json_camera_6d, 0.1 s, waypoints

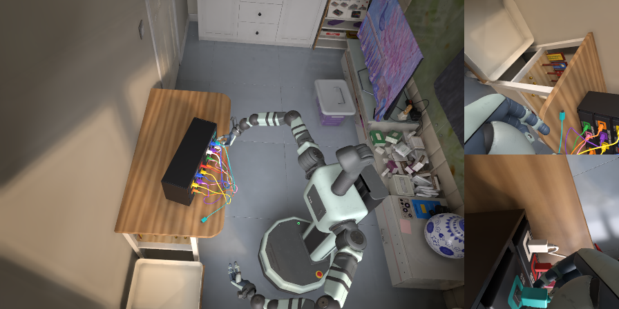R -87 -75 1896, -95 24 -19, 6 76 65, 12, tips 13 22 105, 13 57 106, 6 36 61, -8 34 55. L 4 509 1429, -24 -90 36, 56 -44 -70, 15, tips 12 -20 105, 13 -59 106, 6 -37 62, -8 -34 55. Base. Camera 1658, 5 -55 -83
{"right": {"position": [-0.087, -0.075, 1.896], "rotation": [-0.300, -0.608, 0.735, 0.064, 0.756, 0.651], "gripper": 0.012, "thumb": [0.013, 0.022, 0.105], "index": [0.013, 0.057, 0.106], "middle": [0.006, 0.036, 0.061], "ring": [-0.008, 0.034, 0.055]}, "left": {"position": [0.004, 0.509, 1.429], "rotation": [-0.789, -0.037, -0.613, 0.565, -0.436, -0.701], "gripper": 0.015, "thumb": [0.012, -0.020, 0.105], "index": [0.013, -0.059, 0.106], "middle": [0.006, -0.037, 0.062], "ring": [-0.008, -0.034, 0.055]}, "base": [0.000, 0.000, 0.000]}

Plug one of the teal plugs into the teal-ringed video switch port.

{"right": {"position": [-0.069, -0.070, 1.889], "rotation": [-0.300, -0.598, 0.743, 0.067, 0.764, 0.642], "gripper": 0.012, "thumb": [0.013, 0.022, 0.105], "index": [0.013, 0.057, 0.106], "middle": [0.006, 0.036, 0.061], "ring": [-0.009, 0.034, 0.055]}, "left": {"position": [0.005, 0.510, 1.429], "rotation": [-0.788, -0.037, -0.614, 0.565, -0.437, -0.700], "gripper": 0.015, "thumb": [0.012, -0.020, 0.105], "index": [0.013, -0.059, 0.106], "middle": [0.006, -0.037, 0.063], "ring": [-0.008, -0.034, 0.056]}, "base": [0.000, 0.001, -0.001]}
